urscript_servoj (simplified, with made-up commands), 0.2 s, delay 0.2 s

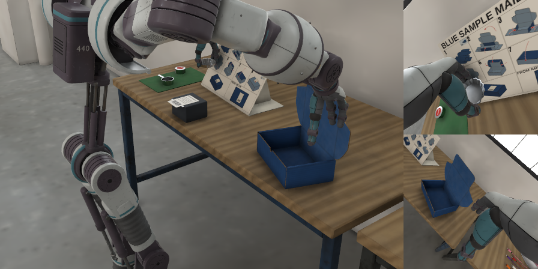R joints 51 119 -65 126 107 -25 -15, 382 -557 1107, 0 0 -100, 96 29 0, 119, tips 21 -14 151, 30 130 153, 6 131 155. L joints 31 50 -16 97 37 -69 27, 707 474 947, 1 1 -100, -99 -16 -1, 80, tips 21 -9 153, 30 -109 155, 6 -108 154. Torso joints 558. Base. Camera -579 -1381 1741, 49 73 -47, 82 -57 -2
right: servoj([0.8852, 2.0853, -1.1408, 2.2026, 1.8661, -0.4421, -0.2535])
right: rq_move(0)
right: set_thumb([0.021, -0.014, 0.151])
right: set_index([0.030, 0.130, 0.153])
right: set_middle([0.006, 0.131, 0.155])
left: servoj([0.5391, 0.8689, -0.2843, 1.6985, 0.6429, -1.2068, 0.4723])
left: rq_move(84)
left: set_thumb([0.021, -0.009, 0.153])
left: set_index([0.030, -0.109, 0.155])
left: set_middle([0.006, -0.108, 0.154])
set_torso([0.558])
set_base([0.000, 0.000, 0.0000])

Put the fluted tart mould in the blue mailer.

right: servoj([0.8860, 2.0854, -1.1417, 2.2025, 1.8668, -0.4417, -0.2546])
right: set_middle([0.006, 0.131, 0.154])
left: servoj([0.5413, 0.8013, -0.3445, 1.8523, 0.5544, -1.3251, 0.5764])
left: rq_move(116)
left: set_thumb([0.022, -0.022, 0.153])
left: set_index([0.030, -0.102, 0.155])
left: set_middle([0.006, -0.103, 0.154])
set_base([0.000, 0.000, 0.0001])
